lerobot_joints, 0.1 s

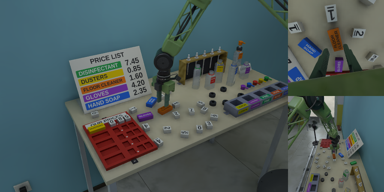R joints 2 46 107 0 27 -49, 838 -26 871, 0 0 -100, -73 68 0, 43. Torso joints 676. Base. Camera 787 985 1540, 12 -84 -52, -99 -13 -2
{"j1.pos": 2.0, "j2.pos": 46.0, "j3.pos": 107.2, "j4.pos": 0.5, "j5.pos": 26.7, "j6.pos": -49.2, "grip.pos": 41, "t1.pos": 675.5, "forward.pos": 0.0, "left.pos": 0.0, "turn_left.pos": 0.0}

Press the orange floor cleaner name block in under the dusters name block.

{"j1.pos": 2.5, "j2.pos": 46.4, "j3.pos": 108.7, "j4.pos": 0.5, "j5.pos": 25.0, "j6.pos": -49.9, "grip.pos": 41, "t1.pos": 675.5, "forward.pos": 0.0, "left.pos": 0.0, "turn_left.pos": 0.0}
